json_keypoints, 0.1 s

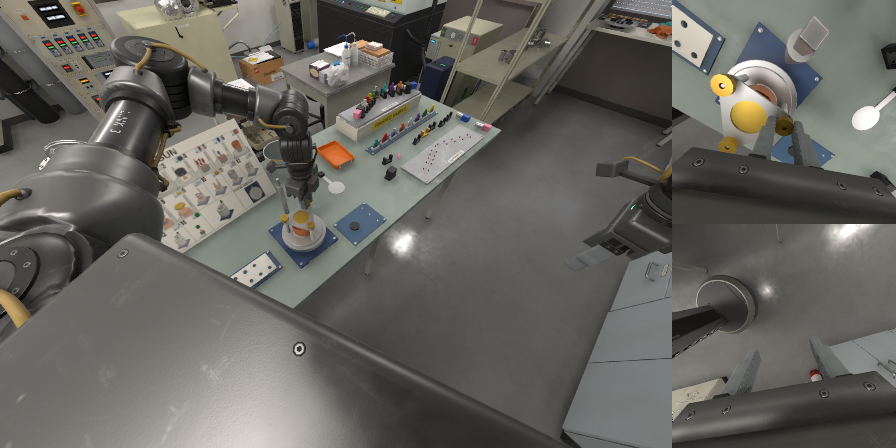R 479 -310 1181, 0 0 -100, 88 -48 0, 69. L 498 308 998, 0 -1 -100, 100 2 0, 23. Base. Camera 115 30 1550, 51 23 -82, 41 -91 0
{"right": {"points": [478.8, -309.6, 1301.0, 439.9, -288.1, 1181.1, 517.7, -331.1, 1181.0]}, "left": {"points": [498.0, 308.6, 1118.0, 520.0, 308.0, 998.1, 476.7, 307.3, 998.0]}, "base": [0.0, 0.0, 0.000]}

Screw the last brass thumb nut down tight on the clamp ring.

{"right": {"points": [479.6, -309.5, 1301.4, 440.6, -288.1, 1181.4, 518.4, -331.1, 1181.4]}, "left": {"points": [497.6, 308.5, 1116.9, 512.8, 300.3, 997.0, 484.1, 315.0, 996.7]}}
